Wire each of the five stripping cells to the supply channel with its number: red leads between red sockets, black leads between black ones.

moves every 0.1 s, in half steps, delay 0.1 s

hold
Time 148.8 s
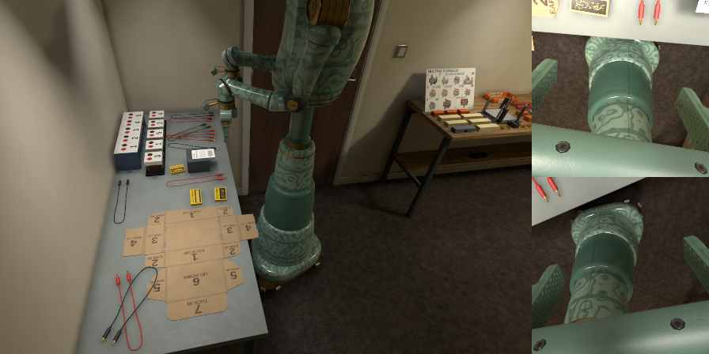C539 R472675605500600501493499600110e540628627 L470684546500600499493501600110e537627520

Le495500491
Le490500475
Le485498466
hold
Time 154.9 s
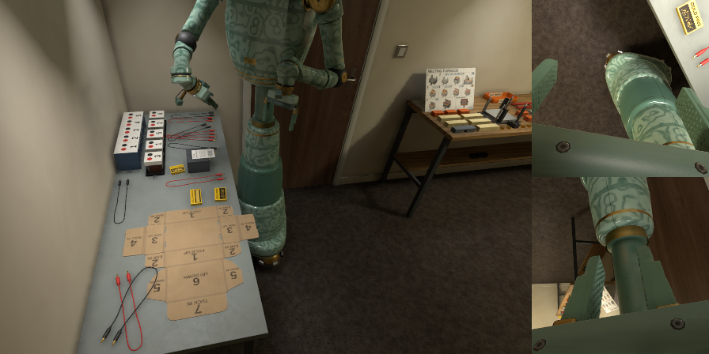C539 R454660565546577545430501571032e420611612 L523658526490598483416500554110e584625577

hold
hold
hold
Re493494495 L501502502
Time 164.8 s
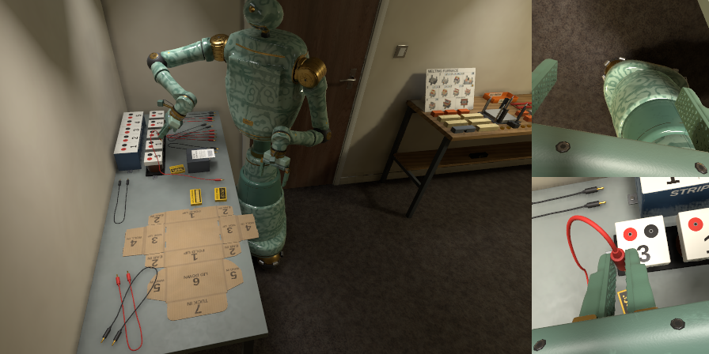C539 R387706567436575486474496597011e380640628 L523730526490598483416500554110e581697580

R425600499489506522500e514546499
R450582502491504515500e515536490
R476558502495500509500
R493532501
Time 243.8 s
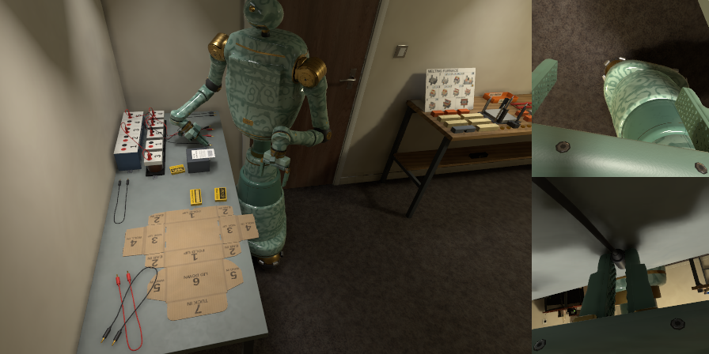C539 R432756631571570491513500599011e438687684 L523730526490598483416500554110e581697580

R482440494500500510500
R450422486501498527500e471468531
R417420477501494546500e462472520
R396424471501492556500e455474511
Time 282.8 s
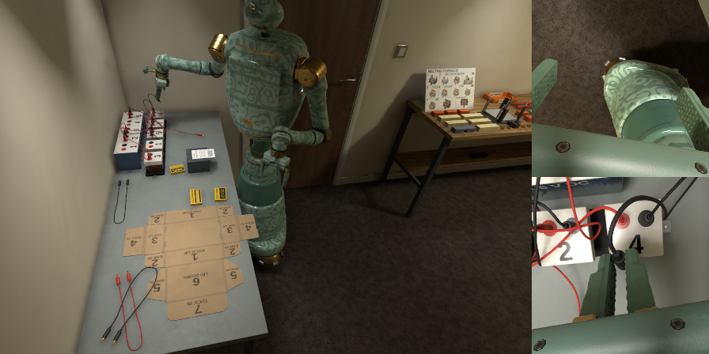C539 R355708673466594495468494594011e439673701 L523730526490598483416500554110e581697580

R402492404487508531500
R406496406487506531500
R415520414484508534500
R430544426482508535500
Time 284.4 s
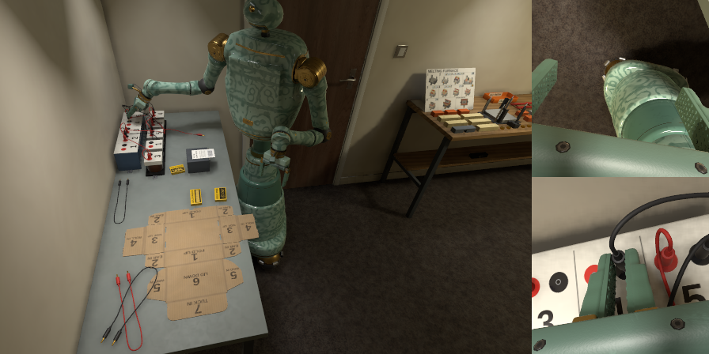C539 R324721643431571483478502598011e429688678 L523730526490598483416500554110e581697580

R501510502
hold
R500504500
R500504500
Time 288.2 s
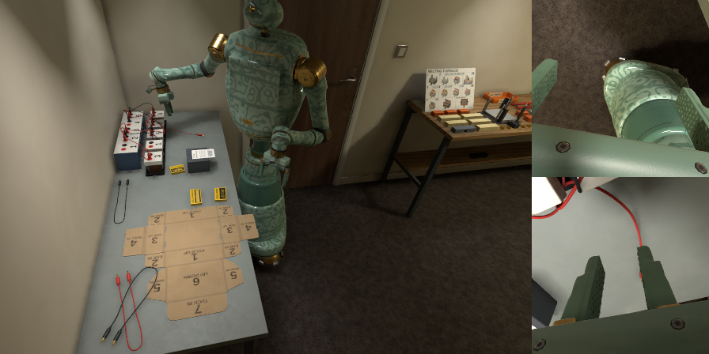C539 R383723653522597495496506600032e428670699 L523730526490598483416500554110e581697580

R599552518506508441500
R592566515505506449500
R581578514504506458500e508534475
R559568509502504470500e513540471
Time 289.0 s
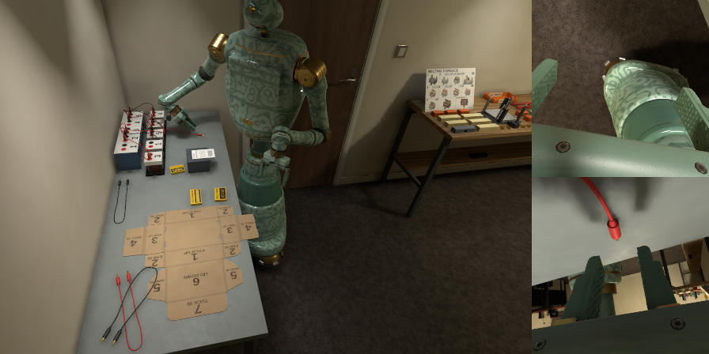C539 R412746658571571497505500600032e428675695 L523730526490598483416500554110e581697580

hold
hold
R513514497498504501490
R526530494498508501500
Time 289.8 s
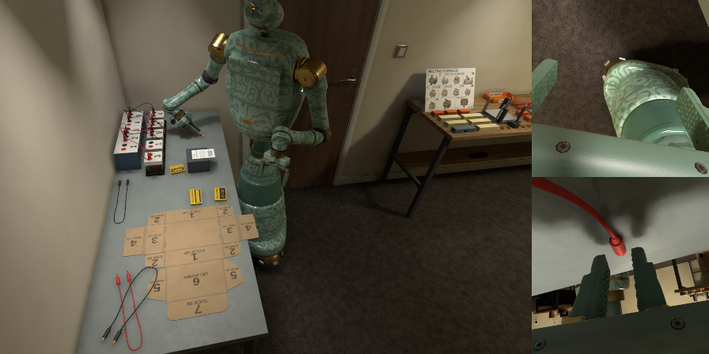C539 R417753657571570492510500599022e434680692 L523730526490598483416500554110e581697580

R500510500
hold
hold
hold
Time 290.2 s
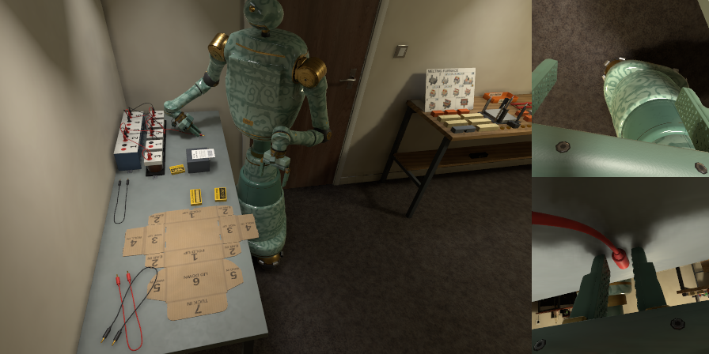C539 R418756657571570492511500599022e435682690 L523730526490598483416500554110e581697580

R500502500501500502478
hold
hold
R499500498
hold
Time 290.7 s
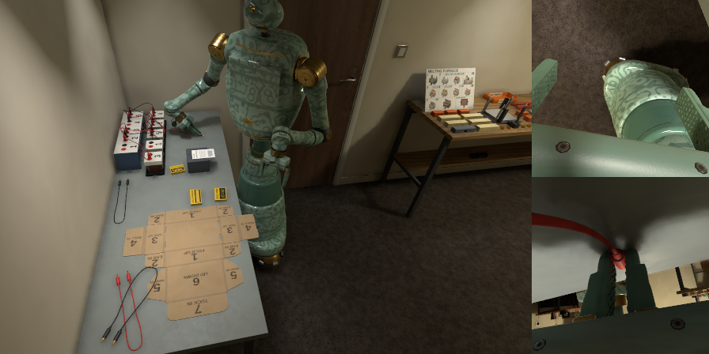C539 R418756657570571493511500599011e435682690 L523730526490598483416500554110e581697580

hold
hold
R494470499500500503500
R483440495500498510500
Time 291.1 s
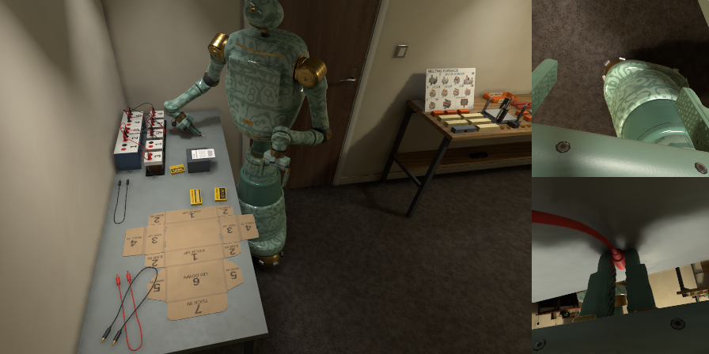C539 R417755657570571492511500599011e435682690 L523730526490598483416500554110e581697580

R456422490496498527500e499464540
R427418480491496540500e507472531
R412420474486496550500
R405422469483498555500
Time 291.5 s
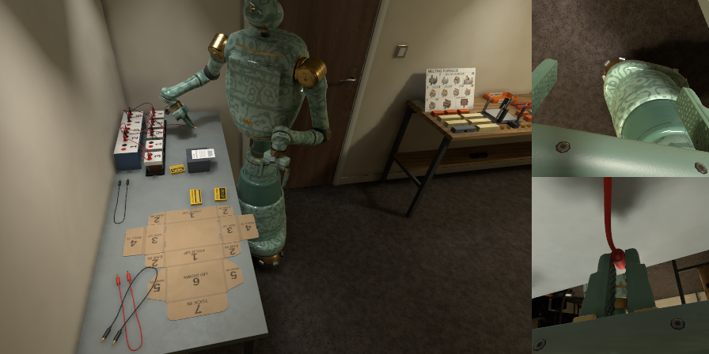C539 R406739654553585491508506600011e435675698 L523730526490598483416500554110e581697580

R404422470481500556500e521508501
R401420470483502558500e520518489
R399420471487502560500e511522481
R398420472494502559500e498524476
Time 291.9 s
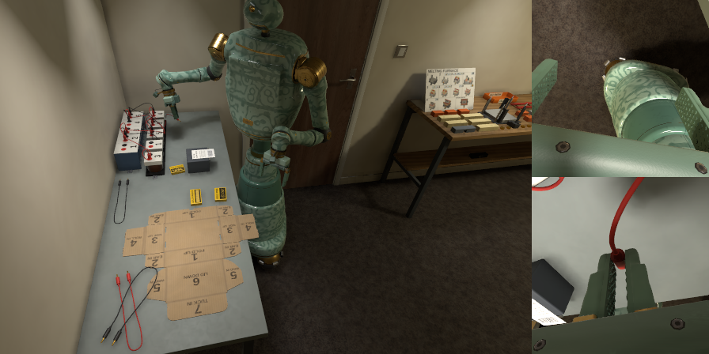C539 R386723647515597480502520598011e438676698 L523730526490598483416500554110e581697580

R391430473504504559500e479528465
R383446474510504556500
R375466473516502554500
R369482472520500550500
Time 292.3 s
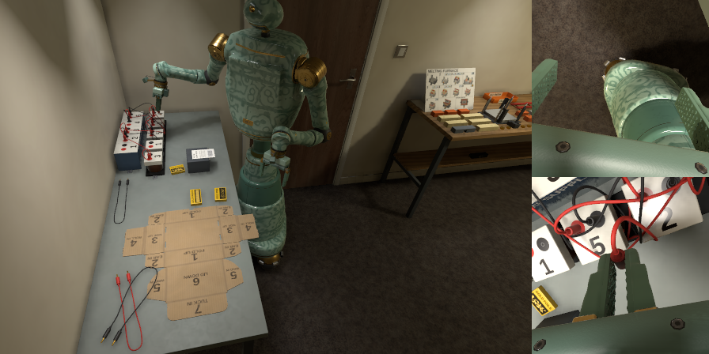C539 R363710642475595483496517599011e434680692 L523730526490598483416500554110e581697580

R368490470519498549500
R369496472516498549500
R385520475512496550500
R407544477506496549500
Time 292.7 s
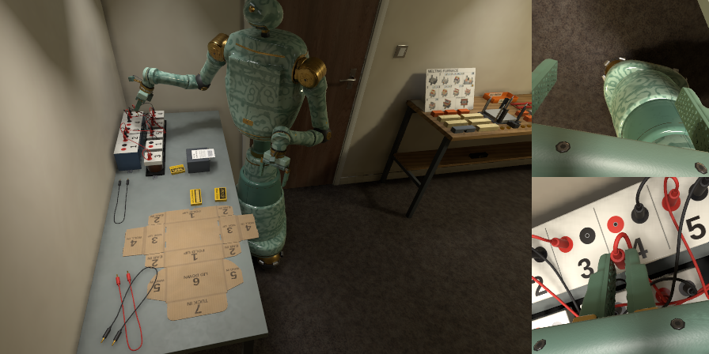C539 R336709636445584494493502600011e423683681 L523730526490598483416500554110e581697580

R443552484503496536500
R477546493501496520500e512506498
R496530498e508500504
Re503500503
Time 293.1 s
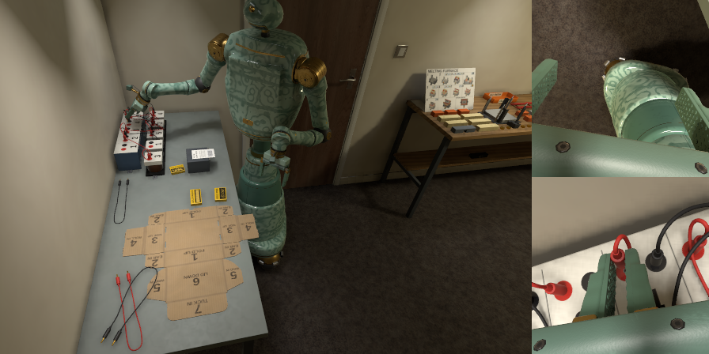C539 R326718634429570494490498599011e424686678 L523730526490598483416500554110e581697580

hold
hold
R500510500
R500520500
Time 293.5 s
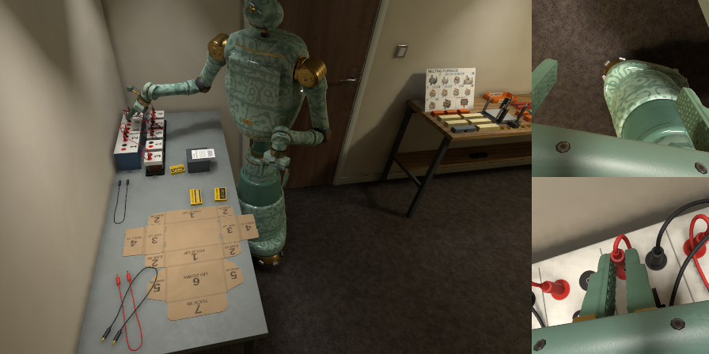C539 R326719634429570494490498599011e424686678 L523730526490598483416500554110e581697580

R503520500
R500514500
R500512500
R500510500
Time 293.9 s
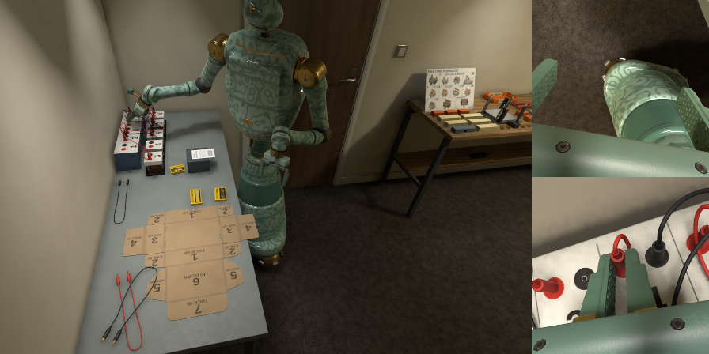C539 R326723634429570494490498599011e425686677 L523730526490598483416500554110e581697580

hold
hold
hold
R500520500
R500532500
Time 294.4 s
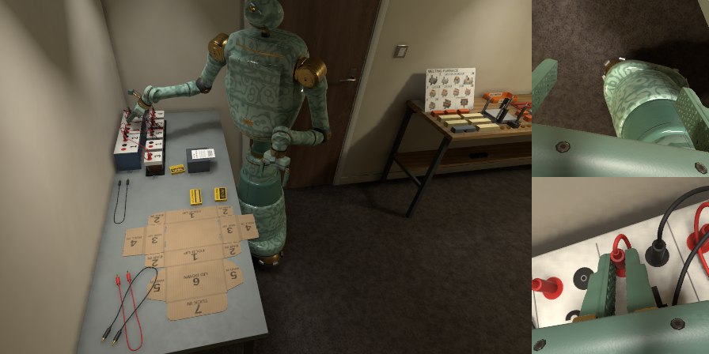C539 R326723634429570494490498599011e425687677 L523730526490598483416500554110e581697580

R500534500
R500538500
R500532500
hold
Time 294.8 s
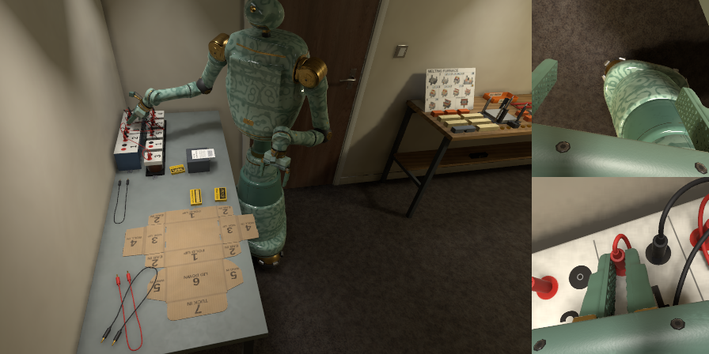C539 R326726634427568494490498599011e426687676 L523730526490598483416500554110e581697580

R501520502
R501512502
R501506502
R501502502
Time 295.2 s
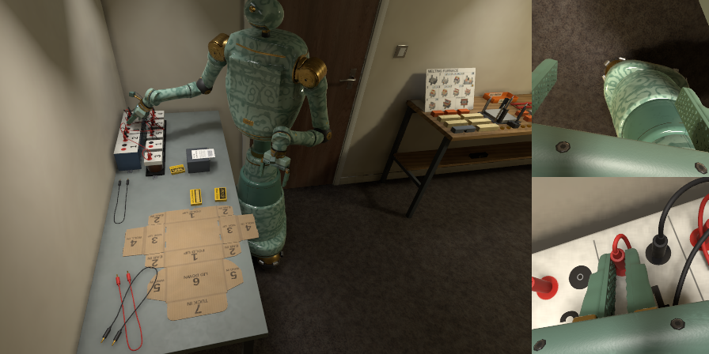C539 R326726634428569494490498599011e426687677 L523730526490598483416500554110e581697580

hold
hold
R502502499500502497521
hold
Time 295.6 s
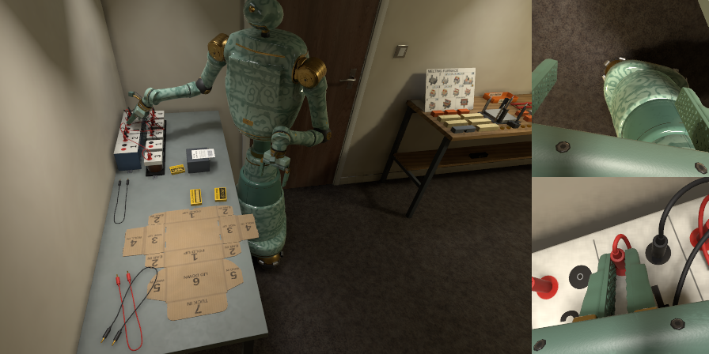C539 R326726634429570494490498599011e426687677 L523730526490598483416500554110e581697580

R501502502
R500502503
R503498503
R523482502500500500500
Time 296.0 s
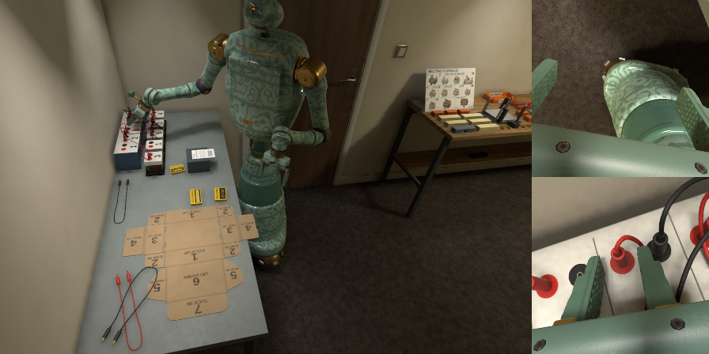C539 R326726634429570494490498600032e426687676 L523730526490598483416500554110e581697580

R545460505501498502500
R560432511507492497500e526486541
R561412518517486489500
R544408526528476480500
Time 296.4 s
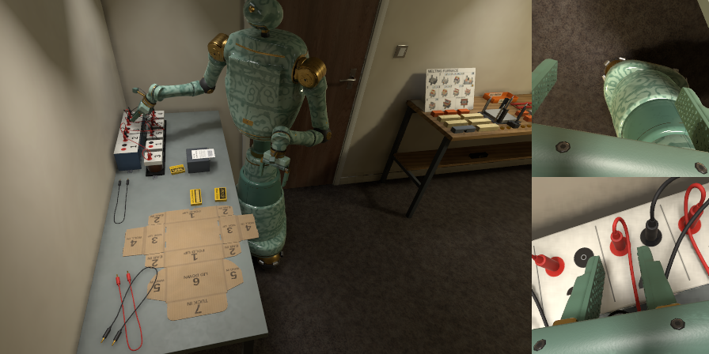C539 R334719635430571494488496599032e431687681 L523730526490598483416500554110e581697580

R525420534535468474500
R517450543539464471500
R518478547540462470500
R520494550540464470500
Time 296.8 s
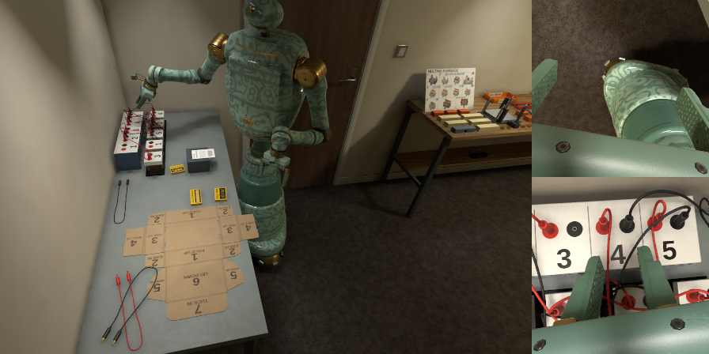C539 R341703642443582499466478591032e424677690 L523730526490598483416500554110e581697580

R519496552539464471500
R519496552539464471500
R520496553540464470500
R520494553540466470500
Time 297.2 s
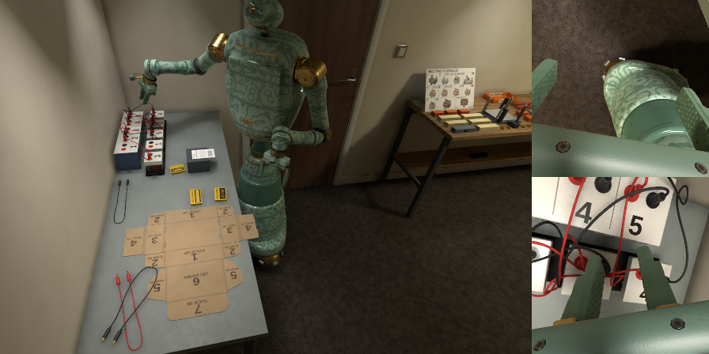C539 R346702652460591511438465570032e418666697 L523730526490598483416500554110e581697580

R519494552539466471500
R516492549539464471500
R515490544539464471500
R512488537539466471500
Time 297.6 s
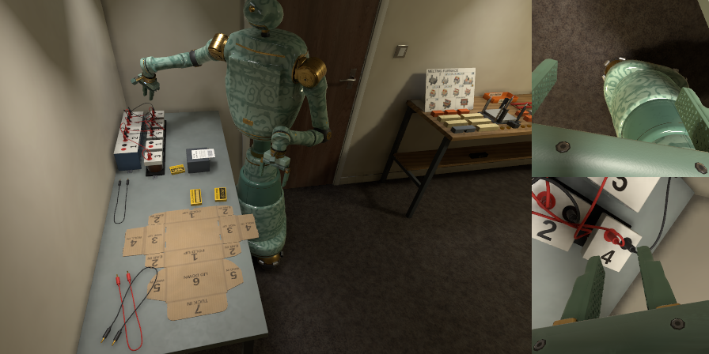C539 R349701663474592529416464540032e413656700 L523730526490598483416500554110e581697580

R511488532540466473500
R508488529540466473500
R508486529540464470500
R507486528539464471500
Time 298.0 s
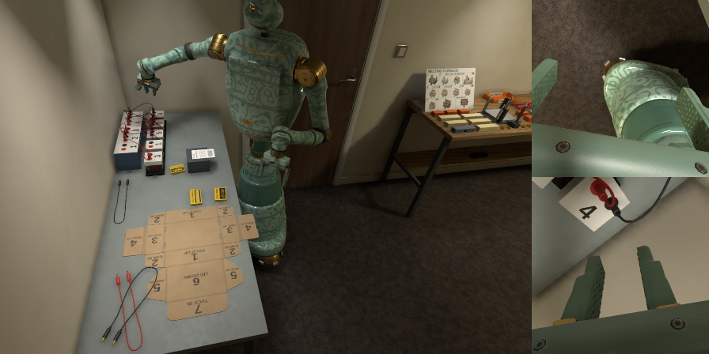C539 R352699670483585549403476508032e406647699 L523730526490598483416500554110e581697580

R507486528537466473500
R505488522529474479500
R503490513520484486500
R502496506511492494500
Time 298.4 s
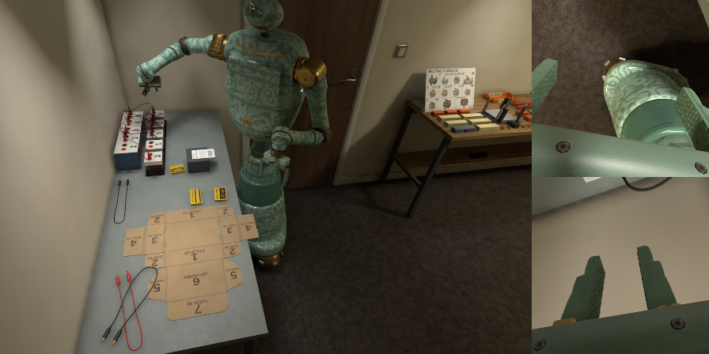C539 R353696675484573566402496481032e401640697 L523730526490598483416500554110e581697580

hold
R501500502
hold
hold
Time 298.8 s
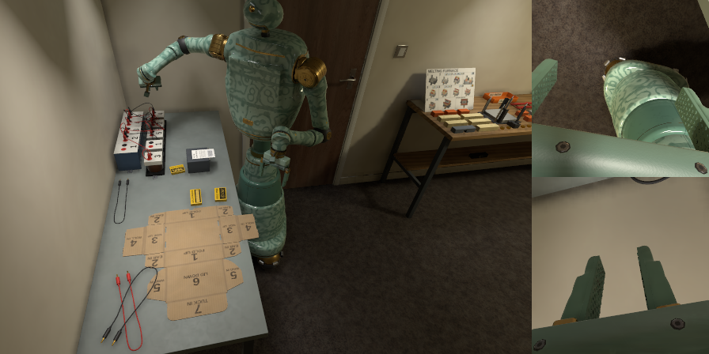C539 R353696676484570569403500477032e401639697 L523730526490598483416500554110e581697580

B503502504
B508504511
B513508520
B519511528
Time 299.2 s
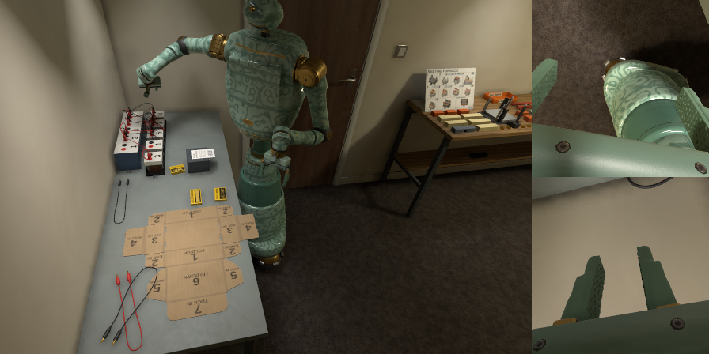C539 R352696673483571569403500476032e400639694 L524730525490598483415501553110e582697579

B524514535
B528517541
B531520547
B533521551
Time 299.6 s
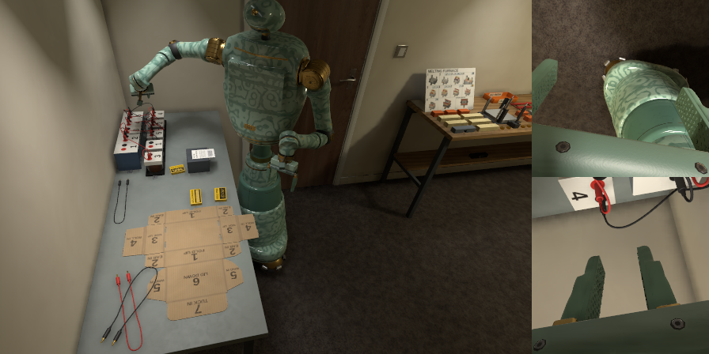C539 R347696646476571567406500467032e393639672 L533730515492598482410501544110e585697575

B535522553
B536523555
B536523554
B535522553
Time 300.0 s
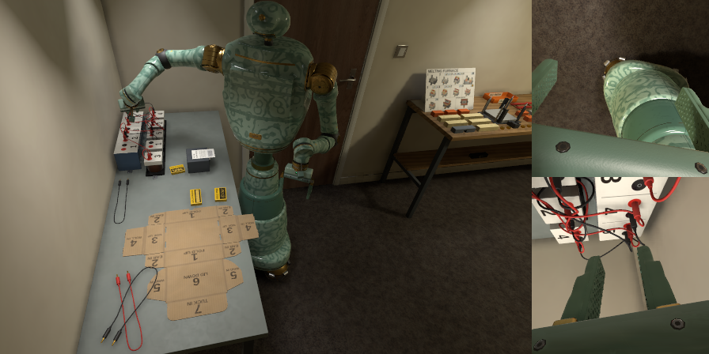C539 R346696603466571562412500453032e386639636 L549730502495598481405500530110e591697570

B534521551
B531519547
B528517542
B524514535
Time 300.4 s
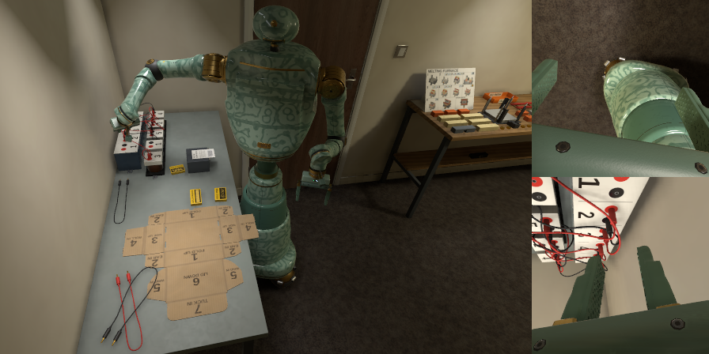C539 R350696561457570557420500440032e385639600 L566730492497598481401500515110e598697566

B519512529
B514509521
B509505512
hold
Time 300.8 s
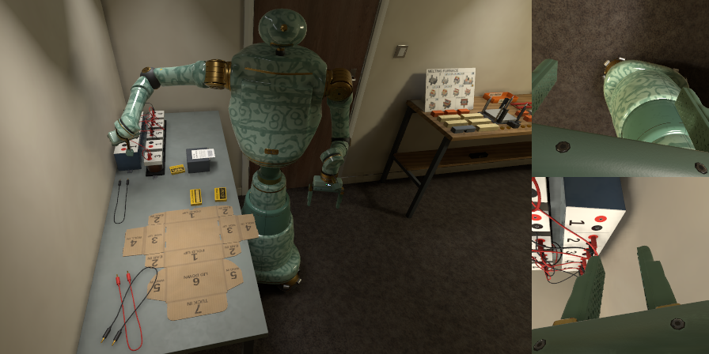C539 R356696538452570553426500433032e387639579 L577730488499598481400500507110e602697564

hold
hold
hold
hold
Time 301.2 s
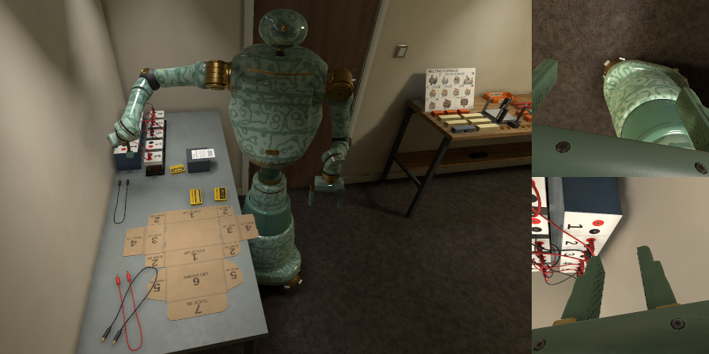C539 R356696536452571552426500433032e387639577 L578730488499598481400500506110e602697563

hold
hold
R489526496
R477556490
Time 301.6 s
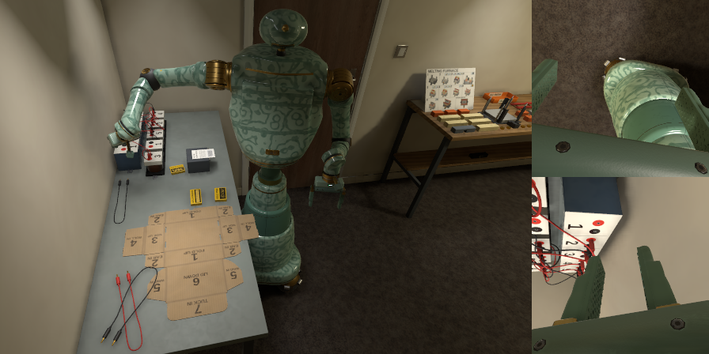C539 R356696536452571552426500433032e387639577 L578730488499598481400500506110e602697563

R469578484500498500500
R464588481
R463592483e497518448
R469592487497496500500e513562469
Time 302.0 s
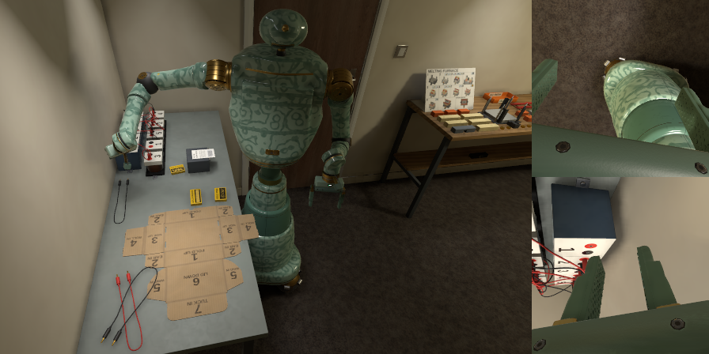C539 R350711533452570553426501432032e386640569 L578730488499598481400500506110e602697563

R479592486
R487576490
R494552492
R499526496
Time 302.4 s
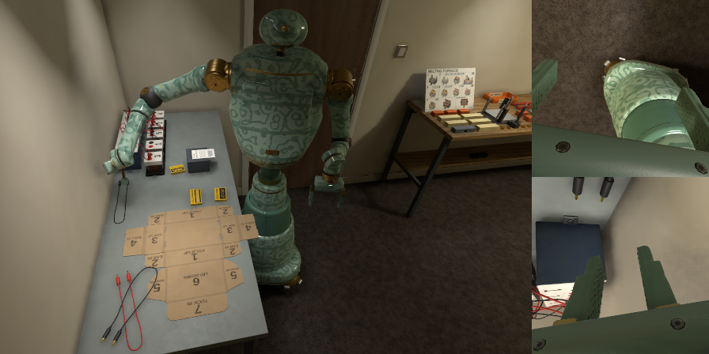C539 R345729531452571552427501432032e390655563 L578730488499598481400500506110e602697563

hold
hold
hold
R500500500
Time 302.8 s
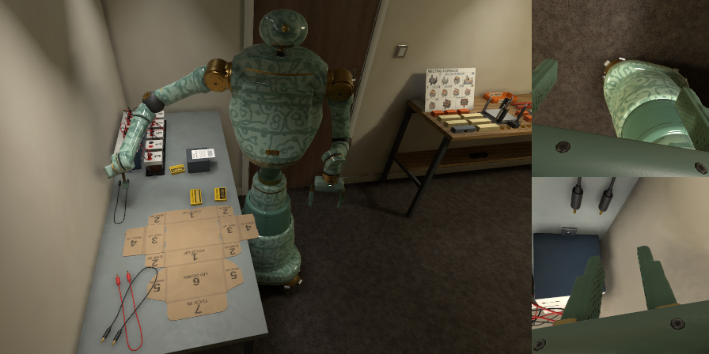C539 R345732531452571551427500431032e391658562 L578730488499598481400500506110e602697563

R498500501500500500495
R493520511500502500500
R485546525500506500500
R479562535500508500500
